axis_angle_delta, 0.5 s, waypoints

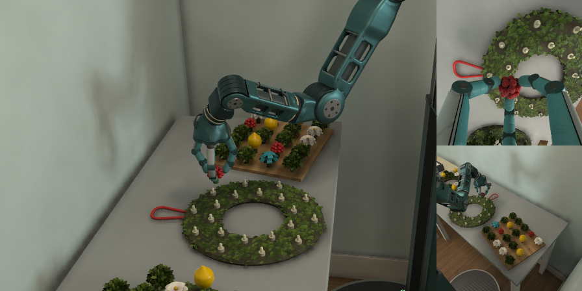R 519 190 978, 0 0 -100, -86 50 0, 37, tips 0 -26 151, 23 13 151, -23 13 152. Base. Camera 331 1445 1695, 12 -88 -45, -99 -10 -7

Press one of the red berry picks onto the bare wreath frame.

position: 0.2 -0.2 -2.8; gripper: 2.2; thumb: 0.0 2.3 -1.1; index: -3.0 -1.7 -1.8; middle: 3.0 -1.7 -1.8
base: 0.0 0.0 0.0
